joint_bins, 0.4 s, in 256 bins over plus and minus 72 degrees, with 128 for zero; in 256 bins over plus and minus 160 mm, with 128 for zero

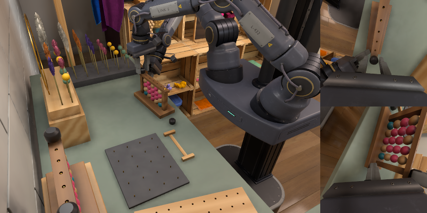R joints 97 53 67 132 -76 15 -112, 377 -275 35, 55 46 -70, 53 45 72, 0. L joints -60 71 -16 54 3 73 156, 402 -256 133, 0 0 -100, 97 25 0, 33. Torso joints 481. Base. Camera 737 580 612, -36 -72 -60, -90 44 1

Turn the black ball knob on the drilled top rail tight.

128 128 128 128 128 128 128 0 129 128 130 128 126 128 119 42 128 128 128 128
